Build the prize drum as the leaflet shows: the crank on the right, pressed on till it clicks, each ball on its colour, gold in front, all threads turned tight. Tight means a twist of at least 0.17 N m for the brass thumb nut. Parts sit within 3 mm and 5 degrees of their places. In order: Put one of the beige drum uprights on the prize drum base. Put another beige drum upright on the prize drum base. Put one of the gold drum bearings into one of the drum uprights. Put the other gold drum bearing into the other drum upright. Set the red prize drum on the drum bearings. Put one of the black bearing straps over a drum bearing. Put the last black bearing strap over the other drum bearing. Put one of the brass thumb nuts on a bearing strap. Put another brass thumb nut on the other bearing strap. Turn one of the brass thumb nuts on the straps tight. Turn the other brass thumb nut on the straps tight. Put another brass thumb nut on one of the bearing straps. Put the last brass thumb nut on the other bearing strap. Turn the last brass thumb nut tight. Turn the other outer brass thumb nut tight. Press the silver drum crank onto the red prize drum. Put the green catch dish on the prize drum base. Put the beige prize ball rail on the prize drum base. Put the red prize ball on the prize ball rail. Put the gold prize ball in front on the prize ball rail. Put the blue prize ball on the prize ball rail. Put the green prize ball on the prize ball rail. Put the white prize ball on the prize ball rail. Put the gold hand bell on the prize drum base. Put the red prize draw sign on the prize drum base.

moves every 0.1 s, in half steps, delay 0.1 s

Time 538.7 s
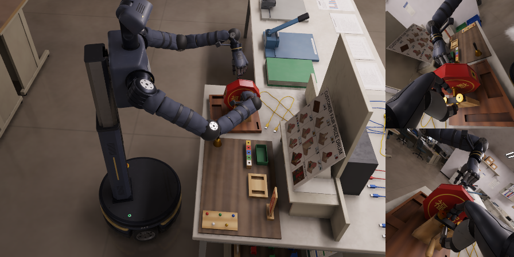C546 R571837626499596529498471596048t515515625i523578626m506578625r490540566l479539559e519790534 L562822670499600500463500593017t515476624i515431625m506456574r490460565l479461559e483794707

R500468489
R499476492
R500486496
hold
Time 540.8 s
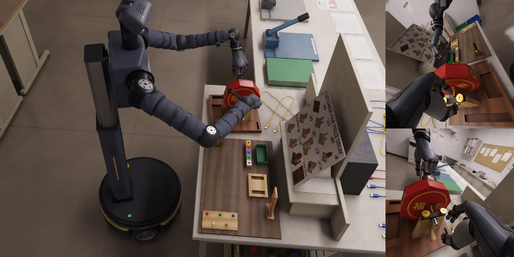C546 R574829613492594532568481571033t515523625i523571625m506571625r490540566l478539560e517778514 L562822670499600500463500593017t515476624i515431625m506456574r490460565l479461559e483795707

R505508490501534515500
R503514490503534514500
R500524494505534513500
R494536496507534512500
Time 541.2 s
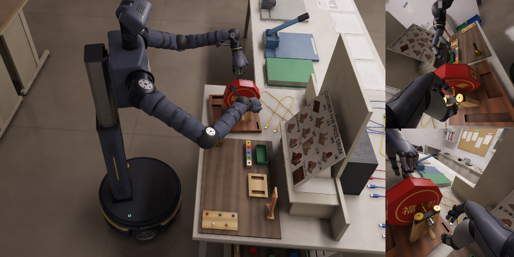C546 R575831610492593536585488551033t515523625i523571625m506571625r490540566l478539560e515780513 L562822670499600500463500593017t515476624i515431625m506456574r490460565l479461559e483795707

R491542499508534510500
R487548499508534510500
R489546498508534510500
R490544497508532510500e481538507
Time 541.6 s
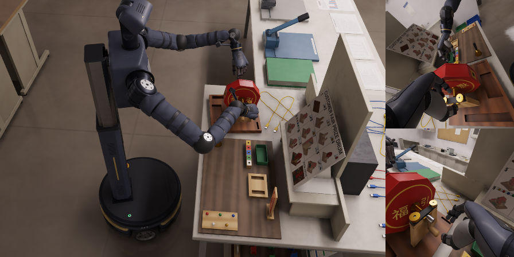C546 R573840610494590543596494526033t515523625i523571625m506571625r490540566l478539560e512788513 L562822670499600500463500593017t515476624i515431625m506456574r490460565l479461559e483795707

R489542500508528510500e484534508
R492532501507522506500e486530507
R494520500503514503500
R498508501503508501500
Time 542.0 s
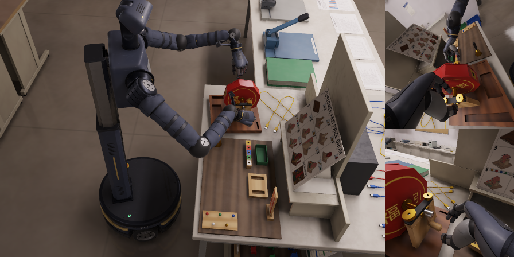C546 R571849610498587549600500505033t515523625i523571625m506571625r490540566l478539560e508796515 L562822670499600500463500593017t515476624i515431625m506456574r490460565l479461559e483795707

hold
hold
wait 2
R500504504
R500506513499498503500
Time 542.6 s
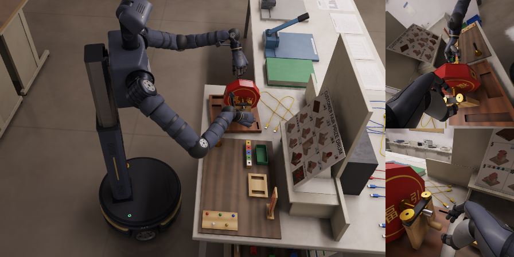C546 R571850610499586550600500502033t515523625i523571625m506571625r490540566l478539560e507797515 L562822670499600500463500593017t515476624i515431625m506456574r490460565l479461559e483795707

R499510522
R501514525
R501514525
R499512522
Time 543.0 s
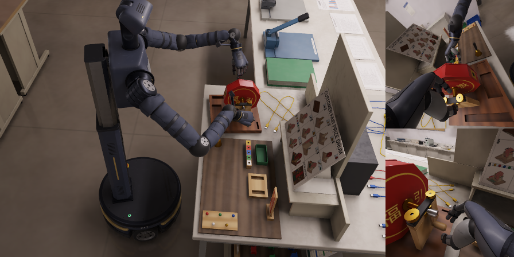C546 R571852614497587550600501503033t515523625i523571625m506571625r490540566l478539560e508799519 L562822670499600500463500593017t515476624i515431625m506456574r490460565l479461559e483795707

R499508515
R499504509
hold
hold
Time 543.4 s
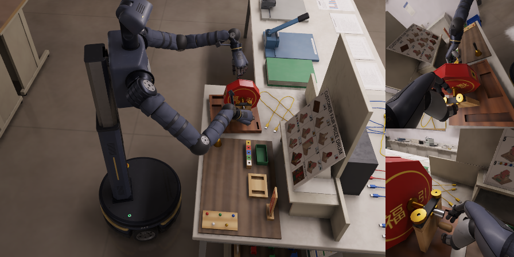C546 R571854618498587550600501503033t515523625i523571625m506571625r490540566l478539560e509801523 L562822670499600500463500593017t515476624i515431625m506456574r490460565l479461559e483795707

hold
Rt500506500i500496500m500495500
hold
Rt500506500i500496500m500494500
Rt500505500i500495500m500494500
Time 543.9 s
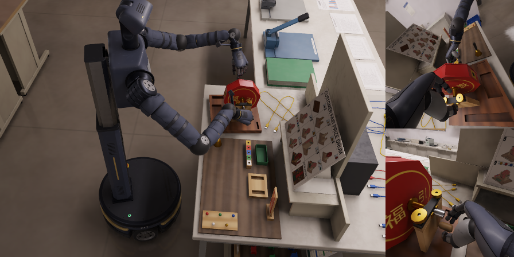C546 R571854618498587550600501503023t515528625i523567625m506566626r490540566l478539560e509801523 L562822670499600500463500593017t515476624i515431625m506456574r490460565l479461559e483795707

Rt500505500m500494500
R500500500t499505500i500495500m500494500
Rt499501499i500495500m500499499
Ri500495500m500500499
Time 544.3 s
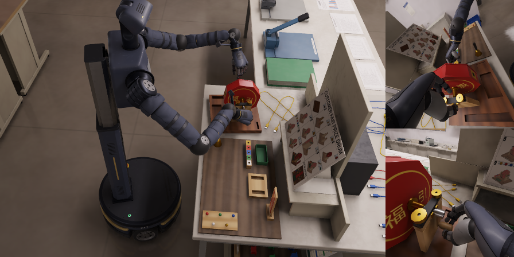C546 R571854618498587550600501503016t515531625i523563625m506562626r490540566l478539560e509801523 L562822670499600500463500593017t515476624i515431625m506456574r490460565l479461559e483795707

Ri500495500
Rt500508498i500499499m500496499r500500499l500500499
Rt501514497i499497498m500493498r500500497l500500498
Rt501518495i499495498m500492497l501500497
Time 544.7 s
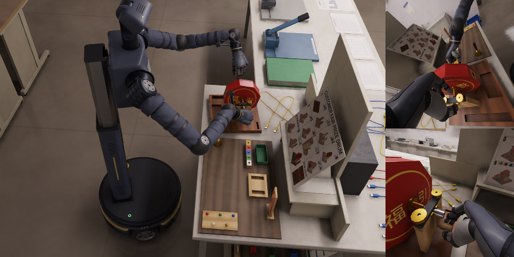C546 R571854618498587550600501502015t515531624i524560625m506561625r490540566l478539559e509801523 L562822670499600500463500593017t515476624i515431625m506456574r490460565l479461559e483795707

Ri499494498r500500497
Rm499492497r500500497l501501497
Rr500500497
Rr500500497l500500498
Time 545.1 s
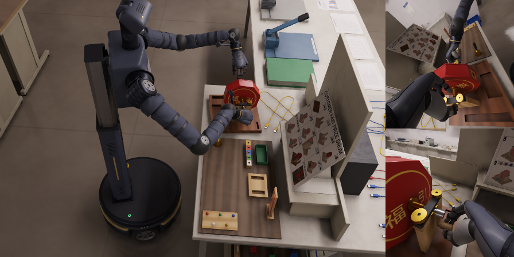C546 R571854618498587550600501503014t515532624i523560625m506561625r490540562l479540556e509801523 L562822670499600500463500593017t515476624i515431625m506456574r490460565l479461559e483795707

Rr500500497l500500498
hold
R499500498r500501497l500501498
R500500496
R502502493
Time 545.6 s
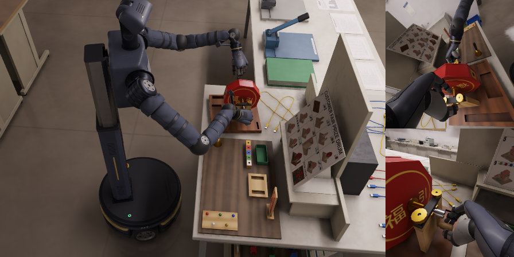C546 R571854618498587550600501503014t515532624i523560625m506561625r490540558l479540553e509801522 L562822670499600500463500593017t515476624i515431625m506456574r490460565l479461559e483795707

R501502491499500498500m500491496r499501499l500501498
R501502491
hold
Rr500502499
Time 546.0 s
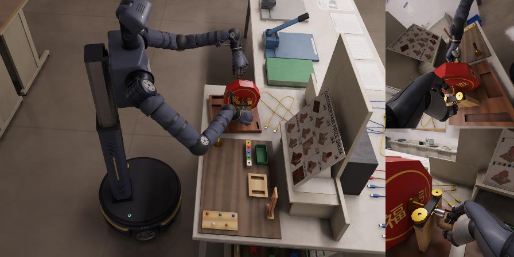C546 R571854617498587550600500503014t515532624i524560625m507561625r490541557l478542551e508801521 L562822670499600500463500593017t515476624i515431625m506456574r490460565l479461559e483795707

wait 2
R499500498
R500500500
R501498502
R501498504
R500498504
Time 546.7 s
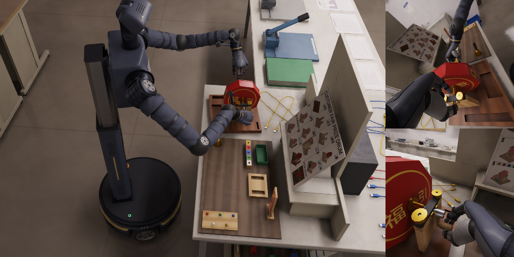C546 R571854616498587550600501503014t515532624i524560625m507561625r490543556l478542551e508801522 L562822670499600500463500593017t515476624i515431625m506456574r490460565l479461559e483795707

R500498504
hold
R500500500
hold
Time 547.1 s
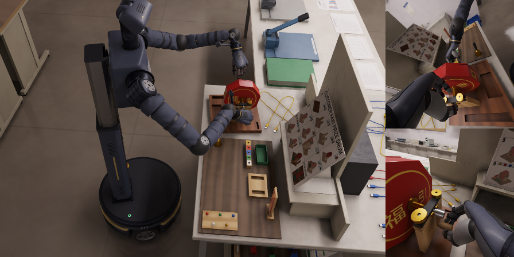C546 R571854617498587550600501503014t515532624i524560625m507561625r490543556l478542551e509801522 L562822670499600500463500593017t515476624i515431625m506456574r490460565l479461559e483795707

R500502500
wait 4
Rt501508498i500497499m499495498
Rt499500500i500499500m500499500
Rt500498500i500502500m500502500
Rt500498500i500503500m500503500
Rt500497500i500504500m500504500
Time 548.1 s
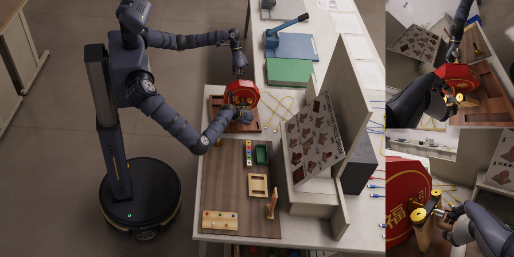C546 R571854617498587550600500503017t515530625i524562625m507563626r490543556l478542551e508801522 L562822670499600500463500593017t515476624i515431625m506456574r490460565l479461559e483795707

Rt500493500i500508500m500508500r500499502l500499501
Rt500493500i500507500m500507500r500497503l501498505
Ri500506500r500499505l500499504
Rr500499503l501498504
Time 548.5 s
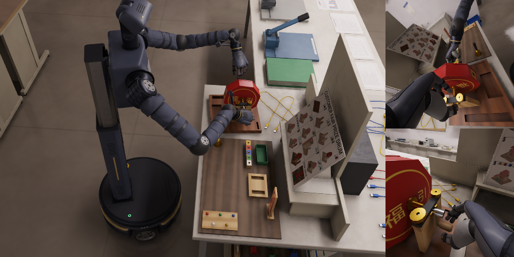C546 R571854617498587550600501503031t515524625i524569625m507570625r490541558l478540553e508801522 L562822670499600500463500593017t515476624i515431625m506456574r490460565l479461559e483795707

Rr500501505l500499504
Rr500499505l501499504
Rr500499505
Rr500500502
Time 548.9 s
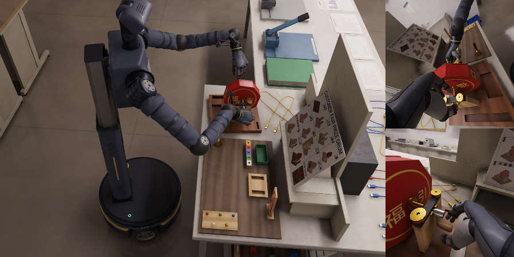C546 R571854617498587550600501503034t515522625i524571625m507571626r490541564l479539558e508801522 L562822670499600500463500593017t515476624i515431625m506456574r490460565l479461559e483795707

Rr500500501l500500501
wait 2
R499496496
R498490490
R500478483
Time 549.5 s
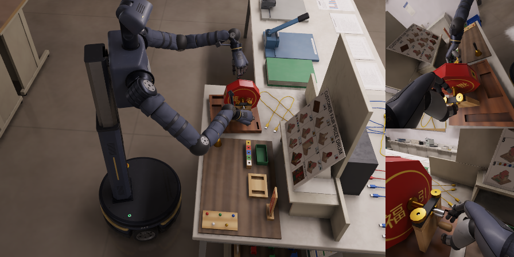C546 R571853617498587550600501503034t515522625i524571625m507571626r490540566l479539560e508801522 L562822670499600500463500593017t515476624i515431625m506456574r490460565l479461559e483795707

R502468476
R500460477e502474471
R500458477e505472473
R500464483e503478480
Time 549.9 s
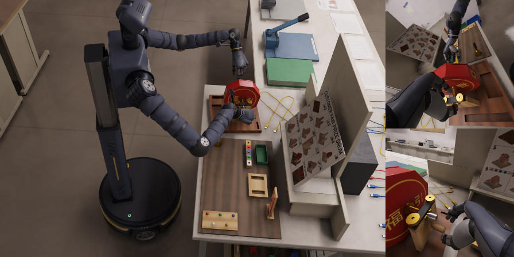C546 R571846612499587550600500503034t515522625i524571625m507571626r490540566l479539560e509797517 L562822670499600500463500593017t515476624i515431625m506456574r490460565l479461559e483795707

R500474489500500500500e501486487
R500486496
hold
hold
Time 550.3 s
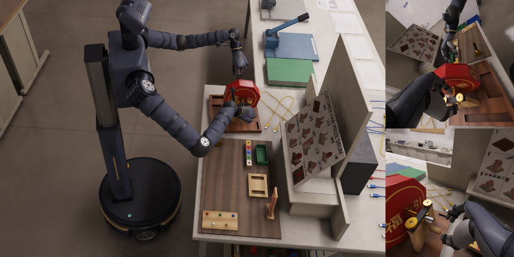C546 R571841610499587550600500502034t515522625i524571625m507571626r490540566l479539560e509794514 L562822670499600500463500593017t515476624i515431625m506456574r490460565l479461559e483795707

hold
Rt499496500i499505501m499496498
Rt499486501i497516502m498483486
Rt500474500i494527500m499473467
Rt500471498i493527497m501478458
Rt501479497i495518496m501490469
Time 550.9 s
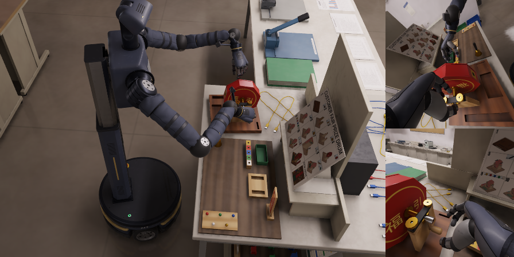C546 R571842610499587550600500502046t514509626i521588627m505553610r490540566l479539560e509794514 L562822670499600500463500593017t515476624i515431625m506456574r490460565l479461559e483795707

Ri497508498m501500483
Rm500500492
hold
Rt500499500
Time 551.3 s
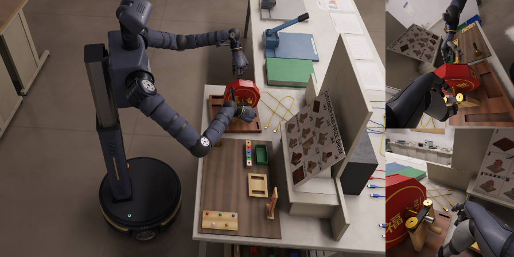C546 R571842610499587550600500502071t515489623i515606624m506544576r490540566l479539560e509794514 L562822670499600500463500593017t515476624i515431625m506456574r490460565l479461559e483795707

R502500493t500514502i500492502m500500499
R508504482t500516502i500489502
R514508463500502500500i500488501
R522514443t500504500i500496500
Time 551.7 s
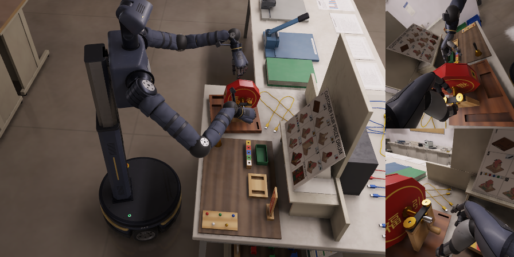C546 R572842608499587550600500502057t515499625i515598626m506543574r490540566l479539560e509793513 L562822670499600500463500593017t515476624i515431625m506456574r490460565l479461559e483795707

R529518428498504501500t500502500i500497500
R531520418497504499500t500504500i500496500
R534522413497504499500t501521499i501479500m500500498r500500498l500500498e485476465
R534522413498504501500t500502500i500497500m500501500r499500500l501500500
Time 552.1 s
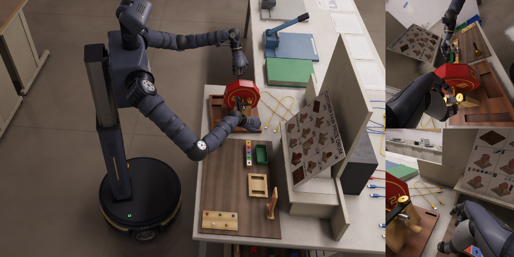C546 R578846593500587549600500500048t515505625i515591626m506543574r490540566l479539560e505791506 L562822670499600500463500593017t515476624i515431625m506456574r490460565l479461559e483795707

R534520413498504501500t499495499i499503499m500500501r500500501
R532522414r500500501l500500501
R531520418497504499500
R529518423t500498500
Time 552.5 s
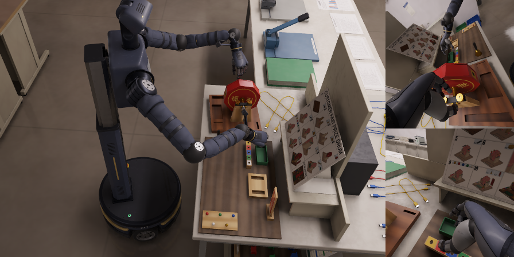C546 R586851574501588548600501498044t515506624i515588625m506544574r490540566l479539559e503786500 L562822670499600500463500593017t515476624i515431625m506456574r490460565l479461559e483794707

R524514438498502501500
R518510457
R510508475500502500500
hold
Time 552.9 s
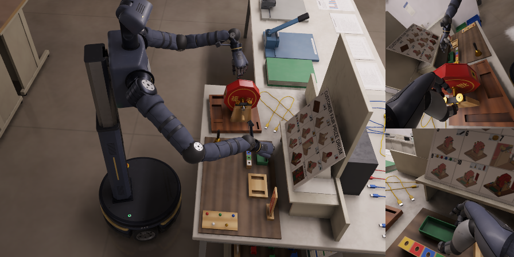C546 R591854560501589546600501496047t515504624i515589625m506543575r490540566l478539560e502784498 L562822670499600500463500593017t515476624i515431625m506456574r490460565l479461559e483794707

R499500498
hold
hold
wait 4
R501510502
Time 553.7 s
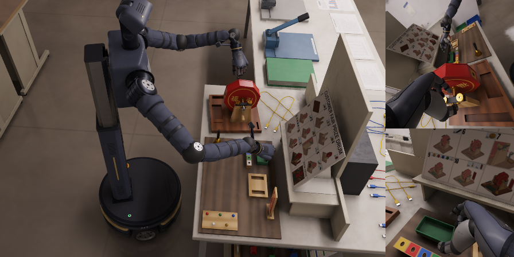C546 R592855559502588547600500495047t515504624i515589625m506543575r490540566l478539560e502785498 L562822670499600500463500593017t515476624i515431625m506456574r490460565l479461559e483794707

R503522501
R503536501e509510514
R505546502499500498500
R505546502
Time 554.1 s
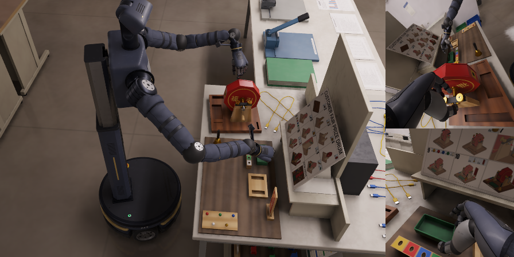C546 R592859559502588547600501495047t515504624i515589625m506543575r490540566l478539560e503786500 L562822670499600500463500593017t515476624i515431625m506456574r490460565l479461559e483795707

R501540502
R500526500
R499514498
R500506500
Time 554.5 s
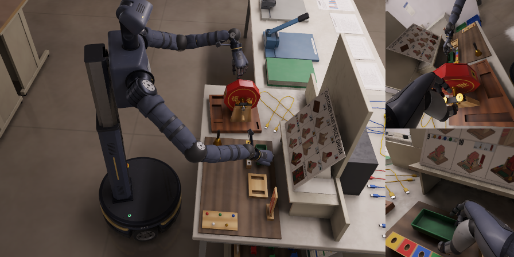C546 R592868560502589546600500495047t515504624i515589625m506543575r490540566l478539560e504790504 L562822670499600500463500593017t515476624i515431625m506456574r490460565l479461559e483795707

hold
hold
hold
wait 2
R501498497
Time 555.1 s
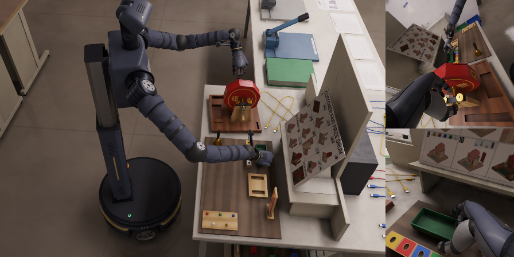C546 R593869560503589546600500495047t515504624i515589625m506543575r490540566l478539560e504790504 L562822670499600500463500593017t515476624i515431625m506456574r490460565l479461559e483795707

hold
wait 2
Rt500506500i500494500
hold
Ri500494500
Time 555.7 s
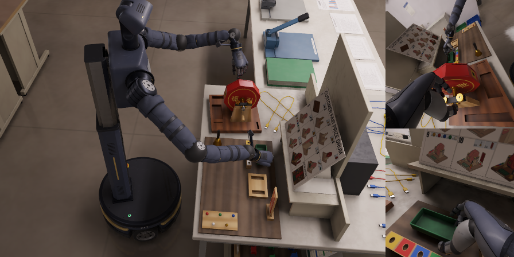C546 R593868559503589546600500495043t515507624i515586625m506543575r490540566l478539560e504790504 L562822670499600500463500593017t515476624i515431625m506456574r490460565l479461559e483795707

Rt500504500i500494500
Rt500504500i500494500
Rt500504500i500495500
Rt500503500i501496500
